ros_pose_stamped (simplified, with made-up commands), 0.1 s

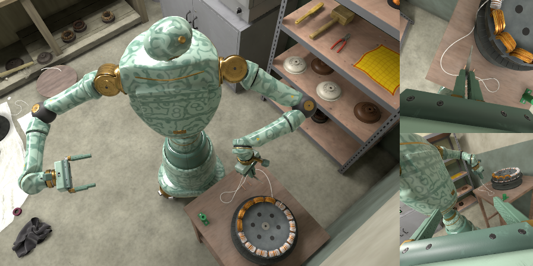R 351 -343 321, -22 96 -17, 97 20 -13, 110. L 350 303 141, 19 24 -95, 71 -70 -4, 7. Base. Camera 809 109 1380, -48 -1 -88, 6 100 -5
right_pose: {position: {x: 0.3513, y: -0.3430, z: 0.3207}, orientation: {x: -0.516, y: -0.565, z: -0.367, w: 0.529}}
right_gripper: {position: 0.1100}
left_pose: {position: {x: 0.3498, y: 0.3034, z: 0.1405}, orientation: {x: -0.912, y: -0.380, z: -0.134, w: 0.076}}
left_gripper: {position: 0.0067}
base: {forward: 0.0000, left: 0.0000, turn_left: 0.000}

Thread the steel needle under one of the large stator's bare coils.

right_pose: {position: {x: 0.3499, y: -0.3449, z: 0.3193}, orientation: {x: -0.517, y: -0.569, z: -0.362, w: 0.527}}
left_pose: {position: {x: 0.3562, y: 0.3296, z: 0.1382}, orientation: {x: -0.953, y: -0.262, z: -0.138, w: 0.057}}
left_gripper: {position: 0.0000}
